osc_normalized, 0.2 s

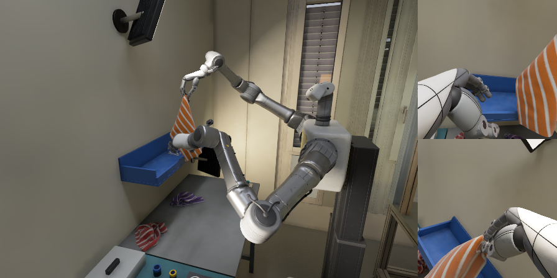R 714 52 713, 21 8 -98, 89 39 22, 0, tips 19 52 133, 24 66 135, 6 59 136, -11 58 132. L 645 266 503, 24 -71 -66, -97 -16 -18, 54, tips 13 -16 134, 25 -85 136, 7 -86 135, -11 -87 131. Base. Camera 216 1178 831, 31 -91 -28, -95 -32 -1

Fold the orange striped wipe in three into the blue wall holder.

[-0.198, -0.028, -0.040, -0.010, 0.039, 0.067, 1.00, 0.000, 0.000, 0.000, 0.000, 0.000, 0.000, 0.000, 0.000, 0.000, 0.000, 0.000, 0.000, -0.112, -0.036, -0.041, -0.160, 0.040, 0.053, -0.03, 0.000, 0.000, 0.000, 0.000, 0.000, 0.000, 0.000, 0.000, 0.000, 0.000, 0.000, 0.000, 0.000, 0.000, 0.000]
